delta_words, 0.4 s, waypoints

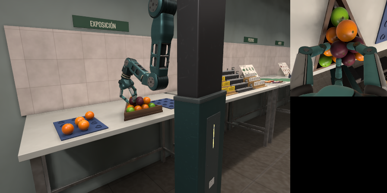R -98 222 1065, 26 95 17, 97 -24 -9, 51, tips 0 -34 152, 30 17 152, -29 17 152. Base. Camera 323, -1 19 98, 100 4 0

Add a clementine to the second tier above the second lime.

R left 16 up 23 near 18 ccw 1 open 7t500496500i503502500m496502500 B500500500
